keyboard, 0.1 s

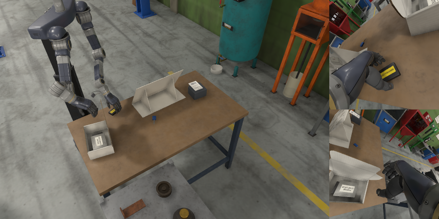R -486 1005 1028, 0 100 0, 100 0 7, 54, tips 15 13 124, 21 81 125, 4 81 125, -13 82 121, -28 84 109. L -463 1353 1418, 0 100 0, -80 0 60, 76, tips 15 -1 125, 21 -92 126, 4 -92 126, -13 -92 122, -27 -93 108. Base. Camera 2186, -3 69 72, 100 4 0

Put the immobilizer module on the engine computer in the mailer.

L> f4 x1
